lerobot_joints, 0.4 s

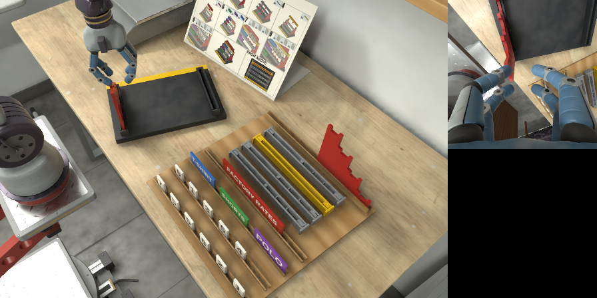R joints -4 -13 134 -5 59 37, 567 0 225, 1 -8 -100, 86 -51 5, 30, tips 19 -23 147, 18 23 146, -18 23 146, -18 -23 147. Torso joints 413. Base. Camera 332 -745 900, 36 47 -80, 79 -61 0
{"j1.pos": -3.8, "j2.pos": -13.3, "j3.pos": 134.3, "j4.pos": -5.1, "j5.pos": 58.8, "j6.pos": 37.3, "grip.pos": 24, "thumb_x.pos": 18.7, "thumb_y.pos": -23.1, "thumb_z.pos": 146.5, "index_x.pos": 18.4, "index_y.pos": 22.8, "index_z.pos": 146.4, "middle_x.pos": -18.4, "middle_y.pos": 22.9, "middle_z.pos": 146.4, "ring_x.pos": -18.4, "ring_y.pos": -22.6, "ring_z.pos": 146.7, "t1.pos": 412.9, "forward.pos": 0.0, "left.pos": 0.0, "turn_left.pos": 0.0}

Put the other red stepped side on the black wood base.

{"j1.pos": 6.5, "j2.pos": -10.3, "j3.pos": 130.4, "j4.pos": -7.3, "j5.pos": 59.0, "j6.pos": 45.9, "grip.pos": 24, "thumb_x.pos": 18.7, "thumb_y.pos": -23.2, "thumb_z.pos": 146.5, "index_x.pos": 18.4, "index_y.pos": 22.9, "index_z.pos": 146.4, "middle_x.pos": -18.4, "middle_y.pos": 23.1, "middle_z.pos": 146.3, "ring_x.pos": -18.4, "ring_y.pos": -22.8, "ring_z.pos": 146.6, "t1.pos": 413.0, "forward.pos": 0.0, "left.pos": 0.0, "turn_left.pos": 0.0}
